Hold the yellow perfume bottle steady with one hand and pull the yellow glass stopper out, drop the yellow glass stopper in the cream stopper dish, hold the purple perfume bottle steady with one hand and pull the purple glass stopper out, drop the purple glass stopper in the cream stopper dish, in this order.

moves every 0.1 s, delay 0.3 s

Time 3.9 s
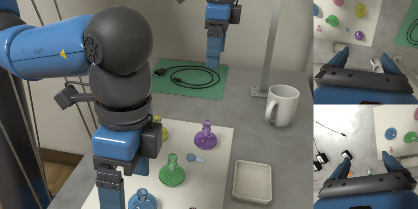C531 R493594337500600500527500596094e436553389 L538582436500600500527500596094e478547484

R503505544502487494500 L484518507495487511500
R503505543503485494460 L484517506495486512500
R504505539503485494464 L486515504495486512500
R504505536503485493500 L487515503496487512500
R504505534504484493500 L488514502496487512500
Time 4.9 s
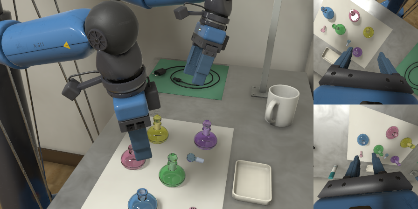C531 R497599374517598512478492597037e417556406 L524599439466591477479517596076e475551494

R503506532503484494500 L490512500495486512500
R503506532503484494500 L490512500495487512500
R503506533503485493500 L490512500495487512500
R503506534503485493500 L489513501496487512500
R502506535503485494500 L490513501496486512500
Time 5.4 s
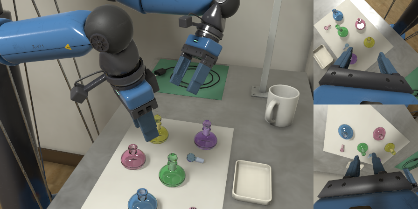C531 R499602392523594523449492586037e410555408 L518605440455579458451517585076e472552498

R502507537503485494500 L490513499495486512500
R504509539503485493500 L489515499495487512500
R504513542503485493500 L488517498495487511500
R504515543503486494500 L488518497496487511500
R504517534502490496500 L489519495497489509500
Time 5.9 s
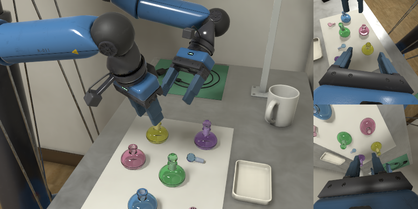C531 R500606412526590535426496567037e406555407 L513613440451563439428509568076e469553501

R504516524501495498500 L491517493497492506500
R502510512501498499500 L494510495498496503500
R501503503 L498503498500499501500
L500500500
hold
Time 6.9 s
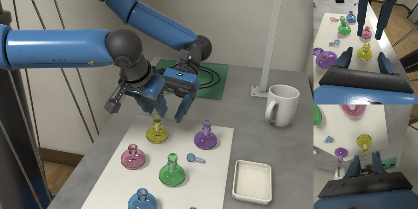C531 R502615430526586543415500552037e408555405 L506624437455550426415500552076e468553501

R502515504 L495511492500500499460
R502514504 L497506495500500500460
R502510503 L499502499500500500500
R501506502 L499501500500500500460
L500500500500500500460
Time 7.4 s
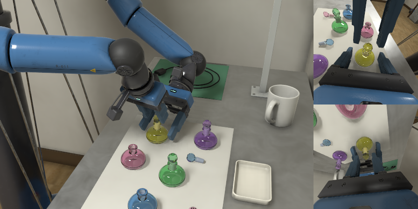C531 R503621432526587543415500552037e410555404 L502633430455550426415500552076e473552498

R500500500 L500500500500500500490
R500500500499500500463 L500500500500500500490
L500500500500500500490
hold
hold
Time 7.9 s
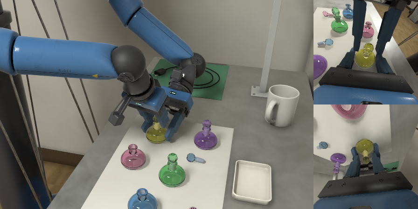C531 R504624432526587543415500552037e410555404 L502633430455550426415500552060e473552498

hold
hold
R500499499
R500497499
R500494500
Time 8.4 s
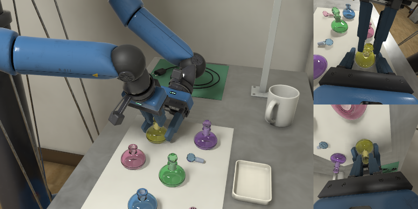C531 R504624433526587542415500552020e410555404 L502633430455550426415500552060e473552498

R500490500
R500486500
R500480500
R500477500
R500485500
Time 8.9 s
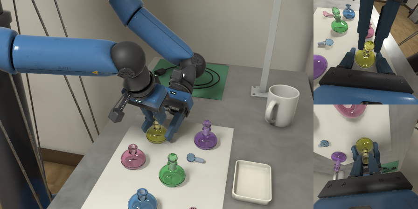C531 R504620432526587542415500552020e409555404 L502633430455550426415500552060e473552498

R500495501
hold
R500500500
R501499498500501500500 L499500500500500500516
R510498491500502500500
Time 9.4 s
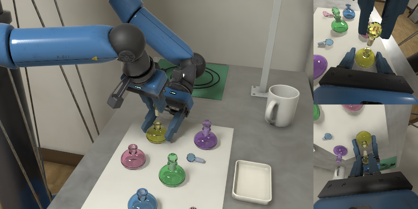C531 R504613432526587542415500552020e409555404 L502633430455550426415500552060e473552498

R520497482500504501500
R528496474499506502500 L500500500
R532496470497508502500 L501500500
R533498469497510502500
R533499469497511503500 L501498501
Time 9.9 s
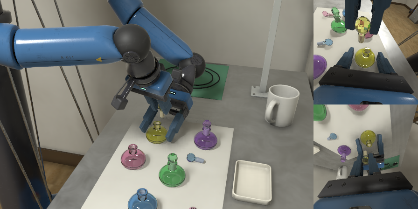C531 R508612428527587542416500555020e413556405 L502633430455550426415500552075e473552498

R533500468497512503500 L506489507
R533501468496513503500 L513481514500499500500
R533503468496512502500 L517479514499494500500
R533505469497512502500 L519482510499488500500
R532508469497512503500 L518486506498485500500
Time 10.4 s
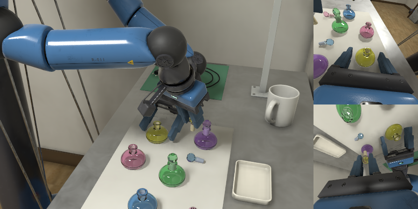C531 R528612409529590531430498571020e433555402 L504630432455550426415500552076e471553500

R531511470497510503500 L517489504497484500500
R530516470497509502500 L516491503498483501500
R527520473498508501500 L517492502498483501500
R521523480499505501500 L518492502498484500500
R513524487499503500500 L518493503498484500500
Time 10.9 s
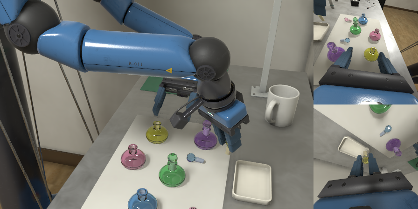C531 R546617393530593520447499585020e453549397 L514622437474548416405501530076e461555505

R507521494 L518494503498486500500
R502515498 L516494502499490500500
R500507500 L509496501499494500500
hold
L500500500
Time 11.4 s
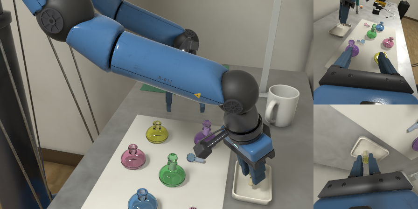C531 R555629384530594516453500588020e466542393 L524618438499545411400501502076e455556507

hold
R500500500500500500516
hold
hold
hold
hold
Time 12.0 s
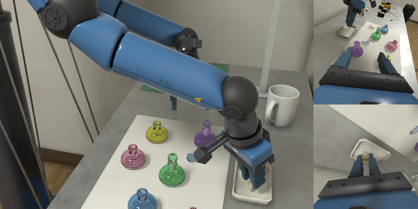C531 R555630384530594516453500588020e466542393 L526617438502544410400501498076e455556507

hold
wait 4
R499497501 L500500499
R497486505 L503503497500498500500
R493474510 L507505494500495500500
R486469519501502497500 L509506493499493500500
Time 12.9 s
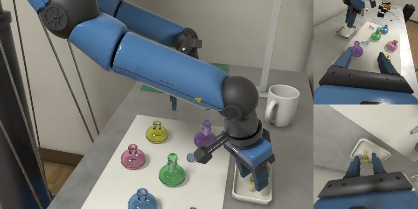C531 R555630384530594516453500588036e466542393 L526617438502544410400501498076e455556507

R480469528503505493500 L509506493499491500500
R477474535504507491500 L509506493499491500500
R476479539504508489500 L507506493499491500500
R476485541505509488500 L507507493500493499500
R476490542505509489500 L505507493500495500500
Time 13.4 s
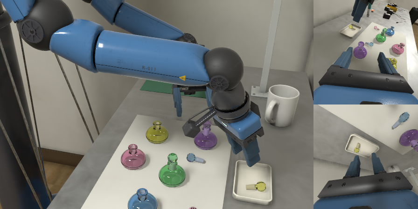C531 R549617392536592516456501590036e451550398 L529620435511543410401500488076e456556506

R477496542505508489500 L504504496
R479502541504507490500 L501502499500499500500
R486510533503505493500 L500500500
R494515523502503496500
R498512511
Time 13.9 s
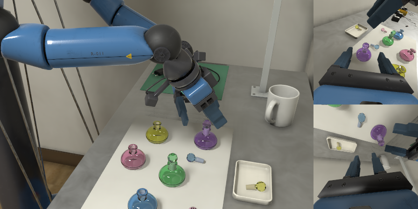C531 R536610414556581516472501596036e424556405 L533624432520542412403500477076e457555505

R500504503
hold
hold
R501501501 L501509492
R502503503 L504519485
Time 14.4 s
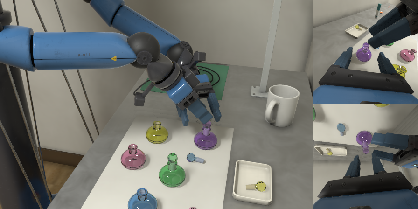C531 R532615425562577514477500597036e418556404 L533624432521542412403500477076e457555505

R505509503 L505519483
R507513501501500500500 L504515486500499500460
R506514501 L503510490500499500460
R505513501 L501506495500500500460
R503509502 L499502498
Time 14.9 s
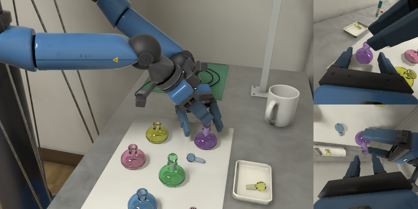C531 R534617426562577515477500597036e420556405 L534630425521542412403500477076e466554501

R501505501 L499500500500500500460
R500502500 L500500500500500500490
R500501500 L500500500500500500490
L500499500500500500490
R500500500500500500464
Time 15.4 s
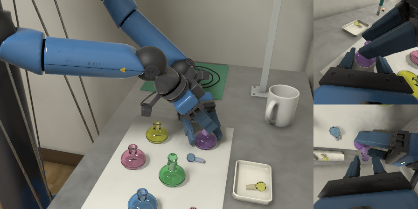C531 R536622426562577515477499597036e423556405 L535633423521542412403500476060e469553499

R500499500
L500500500
hold
hold
hold
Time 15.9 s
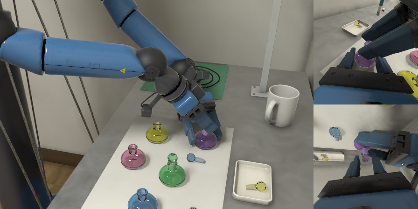C531 R536623426562577515477499597036e423556405 L535633423521542412403500476060e469553499

hold
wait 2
R500498500
R500495500
R500490500
R500486500
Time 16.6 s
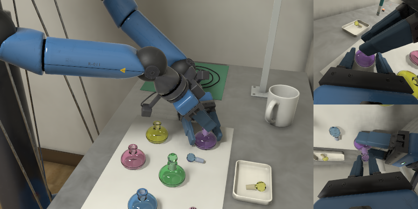C531 R536623426562577515477499597020e423556405 L535633423521542412403500477060e469553499

R499480500
R500476500
R500484500
hold
hold
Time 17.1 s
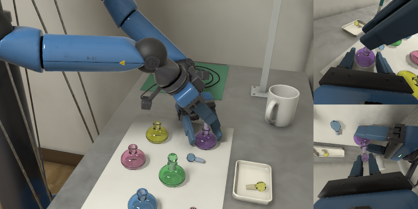C531 R536616426562577515477500597020e422556405 L535633423521542412403500477060e469553499

R509498489500503502500 L500500500500500500516
R518496478500507504500 L500500500500500500534
R522497472500510507500
R523500471500513509500
R521502472500514509500
